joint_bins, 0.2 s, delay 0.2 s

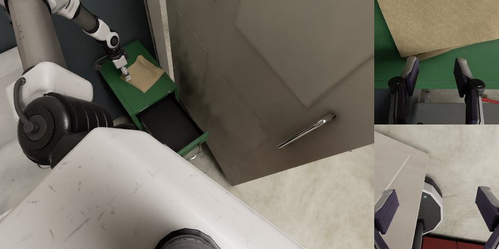R joints 114 0 94 0 -19 0, 563 -247 763, 0 0 -100, 0 -100 0, 96. L joints 112 63 88 -58 -23 -24, 381 621 681, 0 0 -100, -32 -95 0, 47. Torso joints 634. Camera 102 37 1421, 30 23 -93, 60 -80 0

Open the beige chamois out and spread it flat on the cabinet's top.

128 128 128 128 128 128 255 114 123 121 157 136 126 115 128
